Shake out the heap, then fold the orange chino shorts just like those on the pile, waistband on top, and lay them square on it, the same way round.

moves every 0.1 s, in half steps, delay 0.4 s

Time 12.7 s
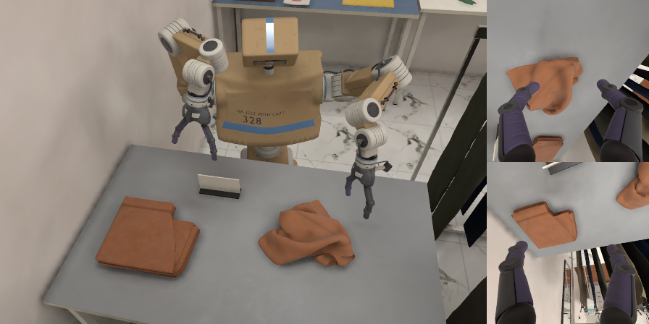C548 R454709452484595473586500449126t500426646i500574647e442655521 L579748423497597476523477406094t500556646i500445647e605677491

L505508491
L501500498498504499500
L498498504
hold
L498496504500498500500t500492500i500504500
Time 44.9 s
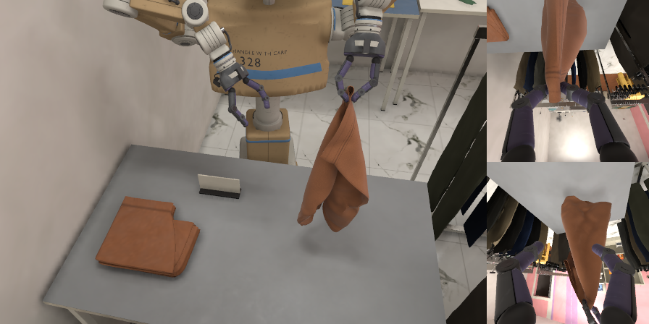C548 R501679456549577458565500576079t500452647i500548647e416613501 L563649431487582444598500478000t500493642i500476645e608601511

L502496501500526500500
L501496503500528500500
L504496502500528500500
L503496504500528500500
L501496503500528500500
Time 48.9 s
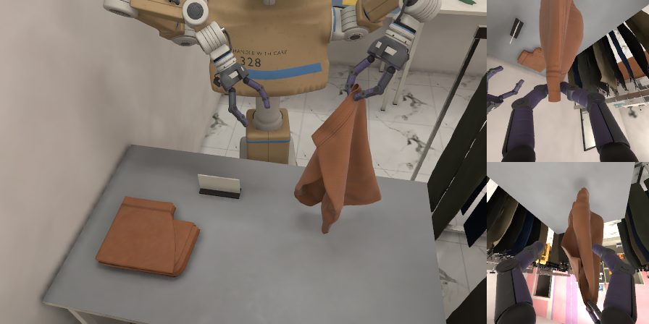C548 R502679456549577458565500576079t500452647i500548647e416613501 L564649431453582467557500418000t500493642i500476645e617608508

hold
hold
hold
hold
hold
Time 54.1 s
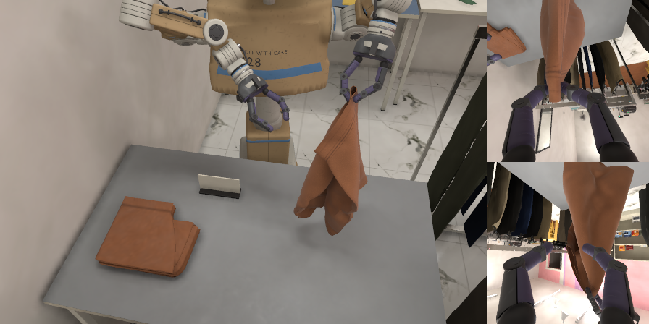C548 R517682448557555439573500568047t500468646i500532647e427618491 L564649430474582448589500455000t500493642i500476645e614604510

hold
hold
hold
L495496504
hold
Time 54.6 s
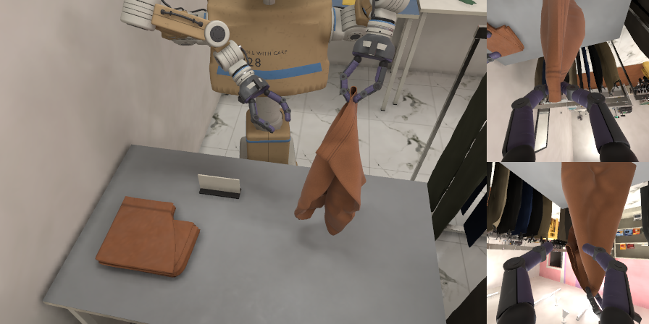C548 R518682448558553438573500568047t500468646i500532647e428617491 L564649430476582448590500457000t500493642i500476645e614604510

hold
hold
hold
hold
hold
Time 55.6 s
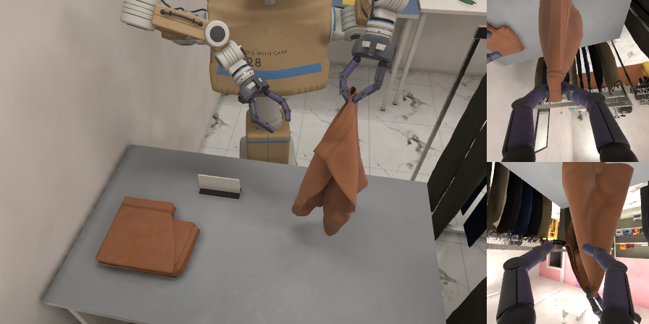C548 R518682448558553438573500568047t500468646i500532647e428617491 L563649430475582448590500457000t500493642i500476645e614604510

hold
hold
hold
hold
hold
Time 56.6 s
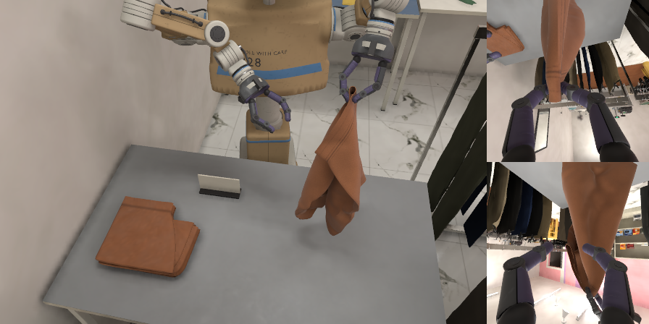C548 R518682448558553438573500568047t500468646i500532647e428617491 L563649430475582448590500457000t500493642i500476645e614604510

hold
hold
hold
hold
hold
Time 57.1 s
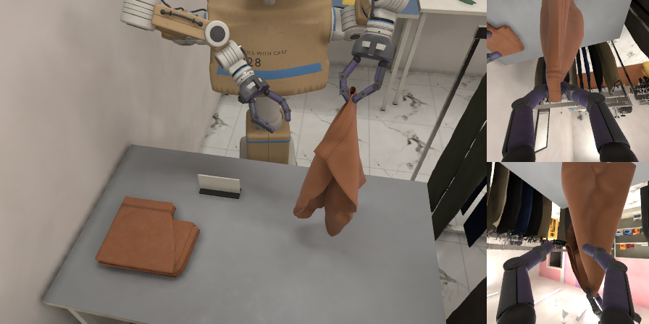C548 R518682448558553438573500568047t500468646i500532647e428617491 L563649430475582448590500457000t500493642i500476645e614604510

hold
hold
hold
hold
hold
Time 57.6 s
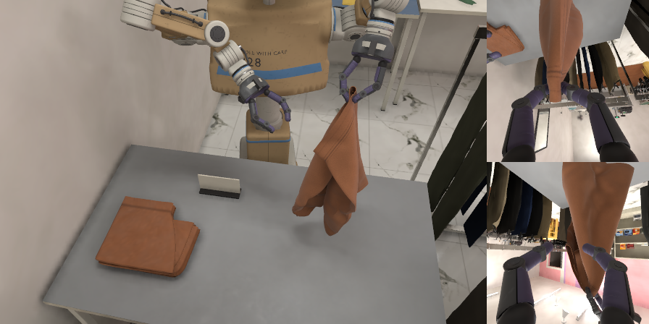C548 R518682448558553438573500568047t500468646i500532647e428617491 L563649430475582448590500457000t500493642i500476645e614604510

R506498497498500499500t500504500i500495500
R513498489i500494499
R521498482t500513497i500481495
R527498474t500504500i500494499
R534498470498500499500t500512497i500483495
R534498468497500496500t500495502i500508503
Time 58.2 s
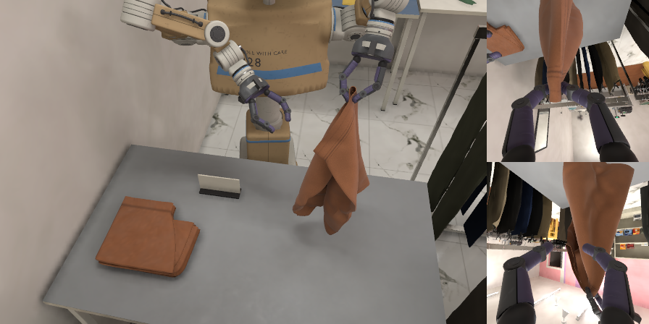C548 R518682447558553438573500568046t500468646i500531647e429618490 L563649430475582448590500457000t500493642i500476645e614604510

R534498468
R533498467
R534498466496500498500
R535500467i500502500e534516486
R534500466e535514489
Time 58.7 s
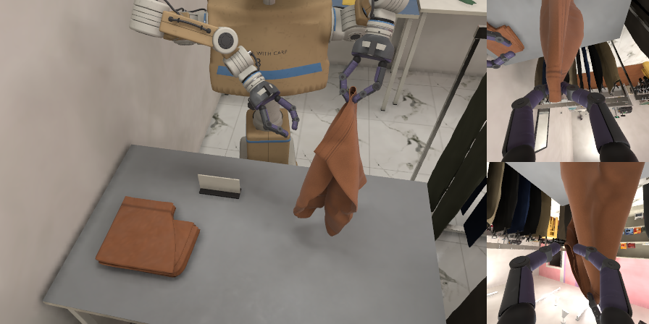C548 R526682440558552438573500568019t500480644i500515643e434621486 L563649430476582448590500457000t500493642i500476645e613604510

R533498467
R530500468
R526500471
R521500477
R515498483
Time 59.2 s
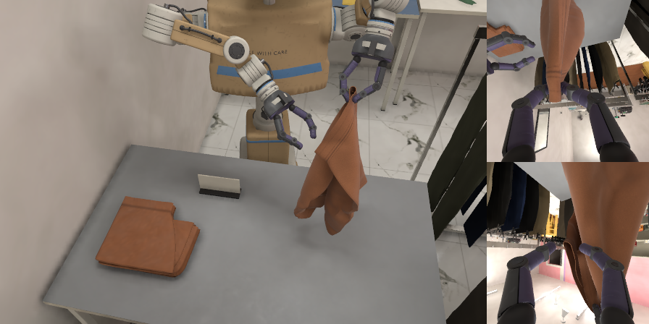C548 R535683430559551437573500568038t500472646i500527647e443625483 L563649430476582448590500457000t500493642i500476645e614604510

hold
R500498500
R496498503
hold
hold
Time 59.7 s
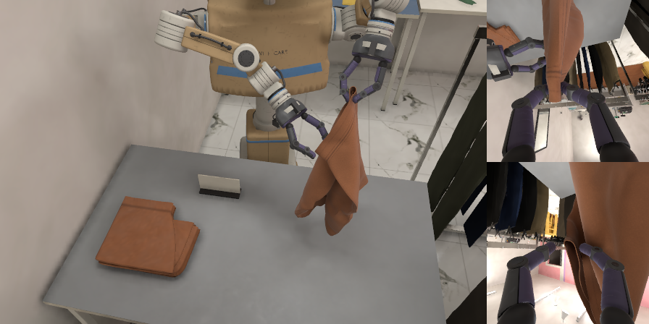C548 R542683423559551437573500568038t500472646i500527647e450628481 L564649430475582448590500457000t500493642i500476645e614604510

hold
R496496503
hold
hold
hold
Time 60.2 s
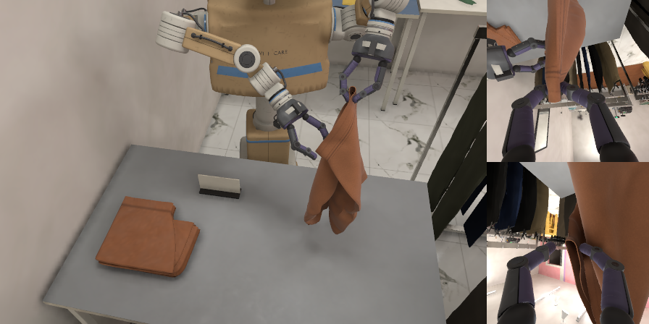C548 R543683422559550437573500568038t500472646i500527647e450629481 L563649430475582448590500457000t500493642i500476645e614604510

hold
hold
hold
hold
hold
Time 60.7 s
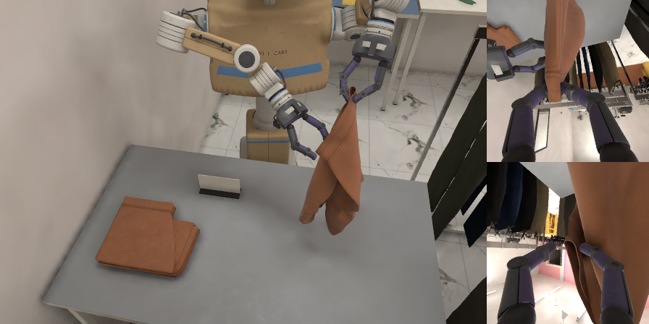C548 R542683422559550437573500568038t500472646i500527647e450629481 L564649430475582448590500457000t500493642i500476645e614604510

hold
hold
hold
hold
hold
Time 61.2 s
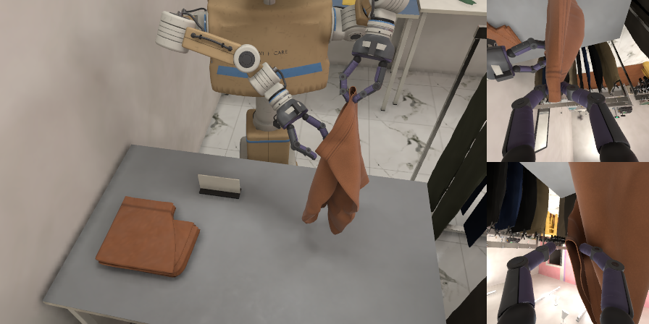C548 R542683422559550437573500568038t500472646i500527647e450629481 L564649430475582448590500457000t500493642i500476645e614604510

hold
hold
hold
hold
hold
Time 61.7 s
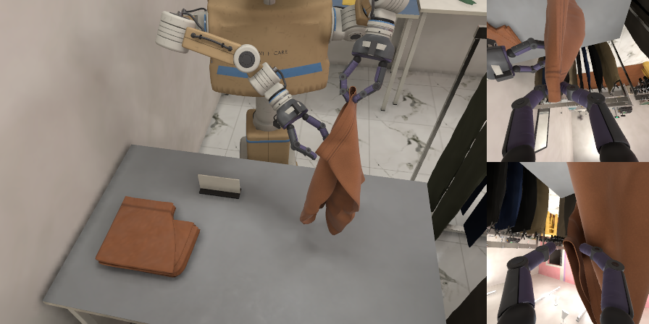C548 R542683422559550437573500568038t500472646i500527647e450629481 L564649430475582448590500457000t500493642i500476645e614604510

hold
hold
hold
hold
hold
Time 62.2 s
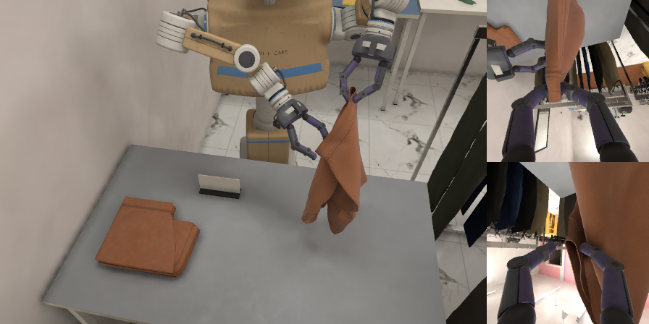C548 R542683422559550437573500568038t500472646i500527647e450629481 L564649430475582448590500457000t500493642i500476645e614604510

hold
hold
hold
hold
hold
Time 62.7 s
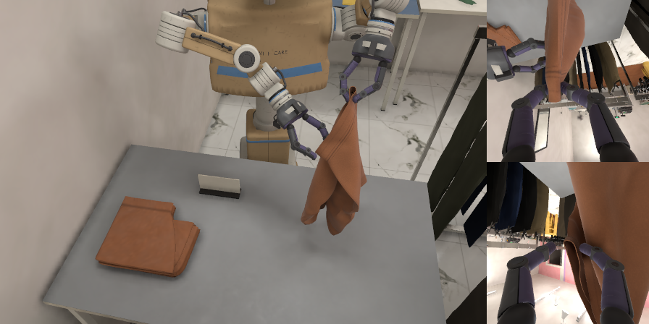C548 R542683422559550437573500568038t500472646i500527647e450629481 L564649430475582448590500457000t500493642i500476645e614604510

hold
hold
hold
hold
hold
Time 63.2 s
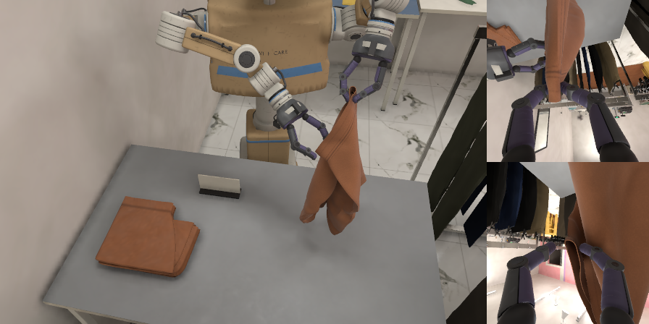C548 R542683422559550437573500568038t500472646i500527647e450629481 L564649430475582448590500457000t500493642i500476645e614604510

R501494503
R504490500
R507488499
R507490499
hold
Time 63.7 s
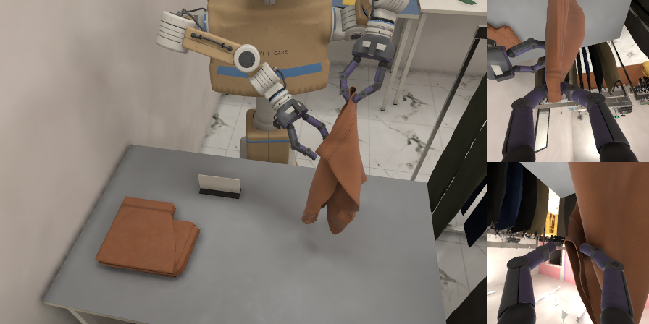C548 R542683422559550437573500568038t500472646i500527647e450629481 L564649430475582448590500457000t500493642i500476645e614604510

hold
hold
hold
R498496504
Rt500506500i500495500
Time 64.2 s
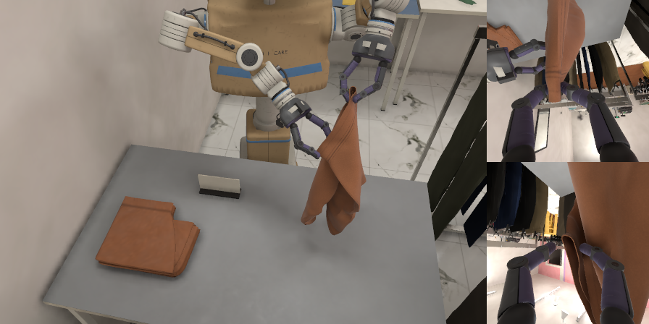C548 R544682422559551437573500568038t500472646i500527647e452628481 L564649430475582448590500457000t500493642i500476645e614604510

hold
Rt500506500i500495500
Rt500506500i500495500
Rt500506500i500495500
Rt500506500i500495500
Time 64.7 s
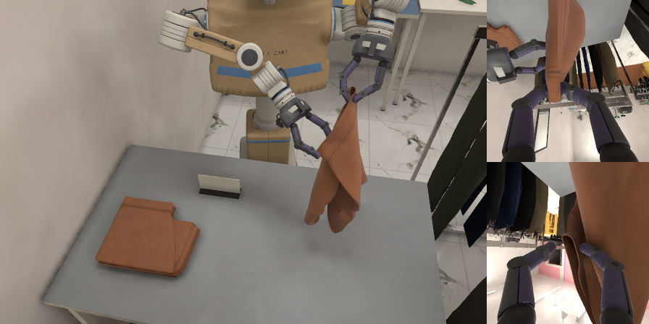C548 R544682422559550437573500568036t500473646i500526647e452628481 L563649430475582448590500457000t500493642i500476645e614604510

Rt500506500i500495500
Rt500506500i500495500
Rt500506500i500495500
Rt500506500i500495500
Rt500506500i500495500
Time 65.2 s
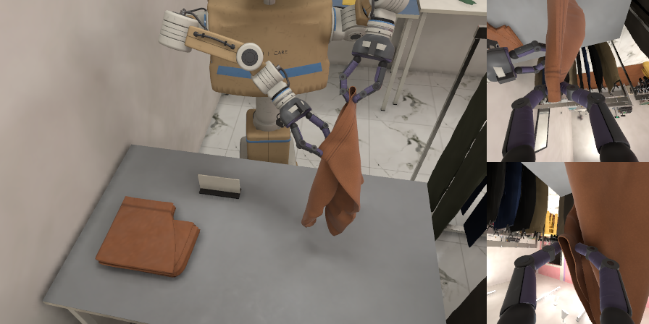C548 R544682422559550437573500568019t500483646i500518647e452628481 L564649430475582448590500457000t500493642i500476645e614604510

Rt500506500i500494500
Rt500506500i500494500
Rt500507499i500493499
Ri500494499
Rt500514492i500479490
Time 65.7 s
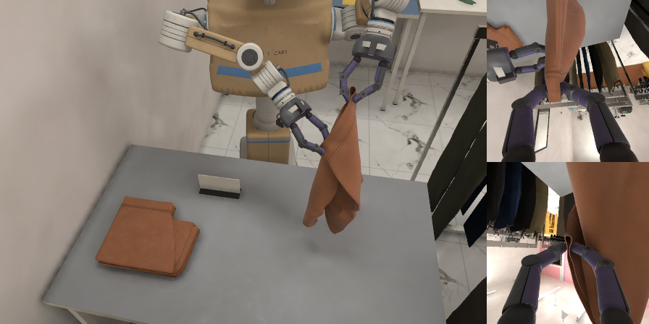C548 R544682422559550437573500568003t500492646i500512647e452628481 L564649430475582448590500457000t500493642i500476645e614604510

Rt500524485i500465479
Rt500530479i500456469
Rt500530480i500457470
hold
hold
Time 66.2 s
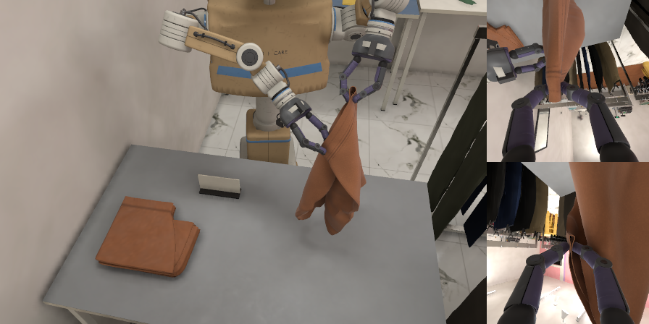C548 R544682422559550437573500568001t500495648i500512649e452628481 L564649430475582448590500457000t500493642i500476645e614604510

hold
hold
hold
hold
hold
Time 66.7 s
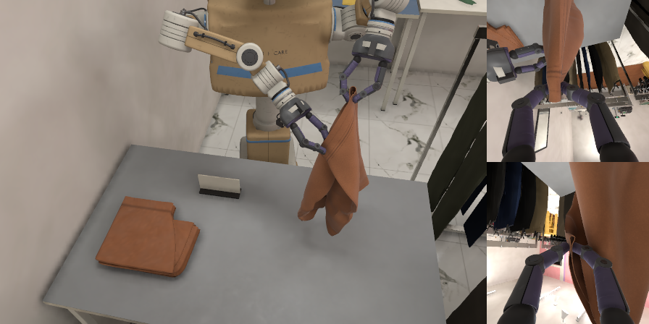C548 R544682422559550437573500568000t500495647i500512648e452628481 L564649430475582448590500457000t500493642i500476645e614604510

hold
hold
hold
hold
hold
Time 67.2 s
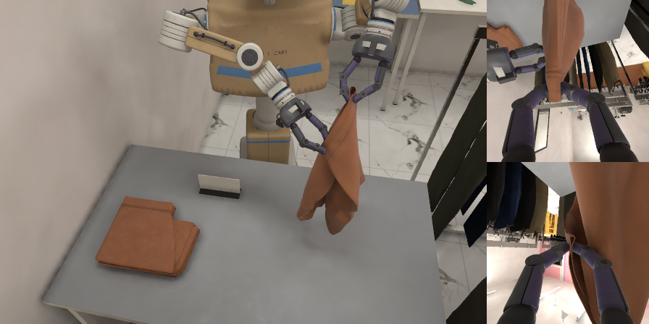C548 R544682422559550437573500568000t500495647i500512648e452628481 L564649430475582448590500457000t500493642i500476645e614604510

hold
hold
hold
hold
hold
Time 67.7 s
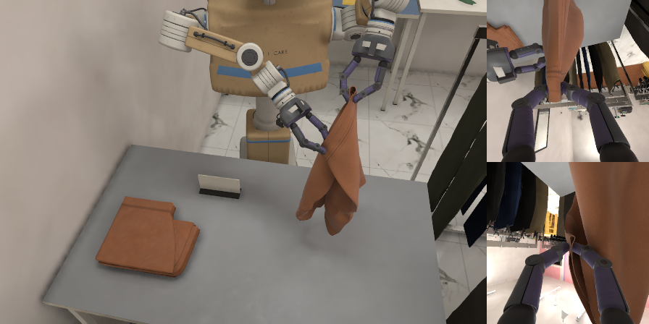C548 R544682422559550437573500568000t500495647i500512648e452628481 L564649430475582448590500457000t500493642i500476645e614604510

hold
hold
hold
hold
hold
hold
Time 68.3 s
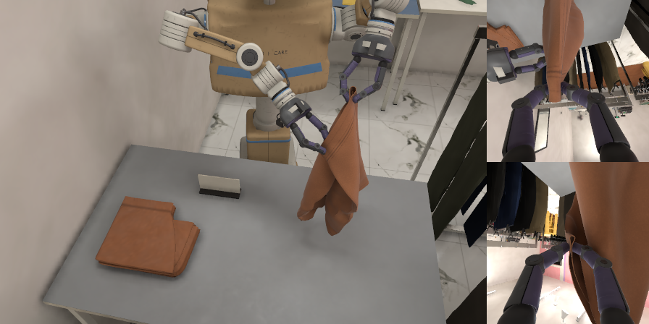C548 R544682422559550437573500568000t500495647i500512648e452628481 L564649430475582448590500457000t500493642i500476645e614604510

hold
hold
hold
hold
hold
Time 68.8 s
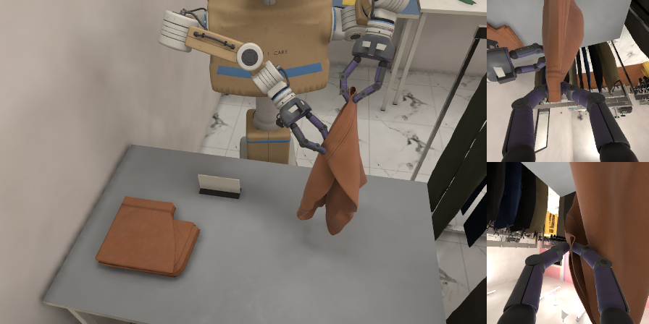C548 R544682422559550437573500568000t500495647i500512648e452628481 L564649430475582448590500457000t500493642i500476645e614604510

hold
L498498504t500487491i500530487
Lt500509500i500515495
Lt500529504i500496501
Lt500540504i500487502
Lt500536502i500481503
Lt500520500i500488501
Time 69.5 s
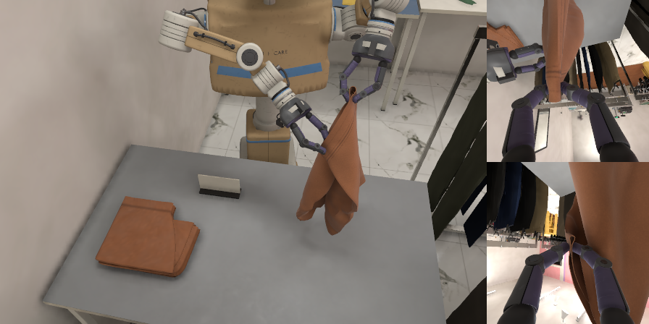C548 R544682422559550437573500568000t500495647i500512648e452628481 L564649430475582448590500457000t500493642i500476645e614604510

Lt500507500
Li500499500
Lt500499500
hold
hold
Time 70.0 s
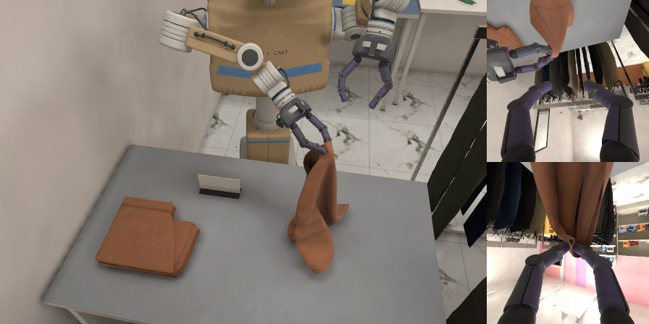C548 R544682422559551437573500568000t500495647i500512648e452628481 L564649430475582448590500457054t500536646i500465647e614604510

hold
hold
hold
R489482508498498504500 L510484512
R482466513494494511500 L526470523
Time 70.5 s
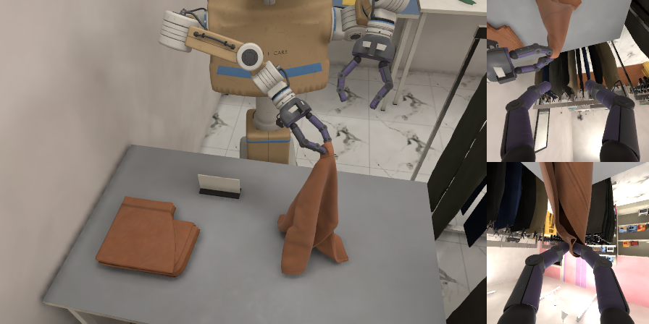C548 R544682422559551437573500568000t500495647i500512648e452628481 L564649430475582448590500457055t500536646i500464647e614604510

R476446521491488518500 L542454536e521498524
R473438526491484522500 L552448543
R472432524489482526500e488448536 L554454539
R474438520488482528500e495452536 L550470530
R478446516484480526500e495462531 L544488520500504500500
